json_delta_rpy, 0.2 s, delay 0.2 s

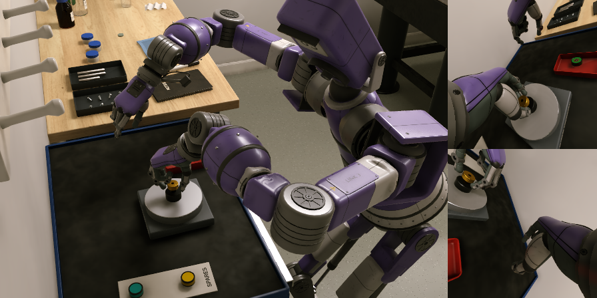R 563 -245 125, 29 -18 -94, 75 65 10, 35, tips 16 12 124, 15 81 125, 6 43 74, -10 40 66. L 494 -35 90, 0 0 -100, -77 64 0, 28, tips 15 -25 124, 24 -68 125, 6 -69 125, -10 -40 65. Base. Camera 665 862 888, -25 -75 -61, -95 32 -1

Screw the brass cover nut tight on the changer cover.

{"right": {"grip": 0.37}, "left": {"position": {"x": 0.7, "y": -0.1, "z": 0.8}, "rotation": {"roll": 0.2, "pitch": -0.2, "yaw": 23.8}, "grip": 0.27, "thumb": {"thumb_x": -0.7, "thumb_y": -2.0, "thumb_z": 0.0}, "middle": {"middle_x": 0.0, "middle_y": 1.1, "middle_z": 0.0}}}
